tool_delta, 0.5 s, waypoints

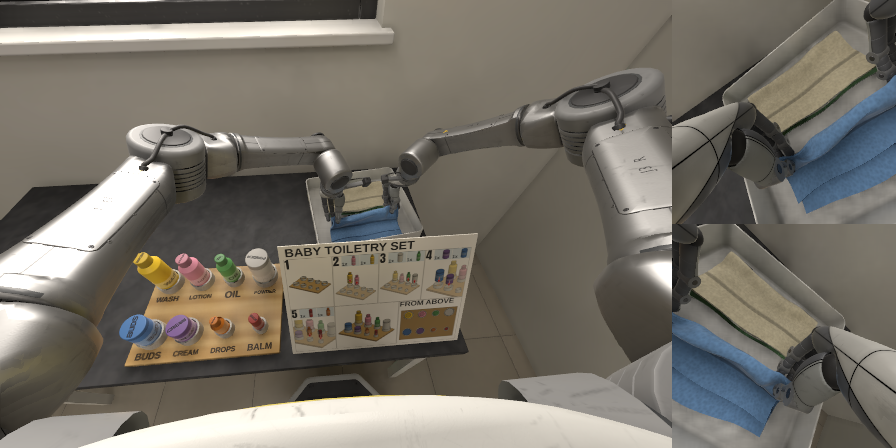R 186 626 547, 8 94 -32, -20 33 92, 2, tips 18 44 133, 25 62 135, 7 63 135, -11 59 131. L 2 627 507, 7 94 -33, 20 -33 -92, 4, tips 17 -43 133, 24 -63 135, 7 -64 135, -11 -59 131. Base. Head -4 52. Camera 690, 0 79 61, 100 0 0

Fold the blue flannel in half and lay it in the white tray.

R500517517492500500498t501513495i498492497m500496498r500500500 L500484517508500500496t501485494i499509497m499507498r500501500 B500500500
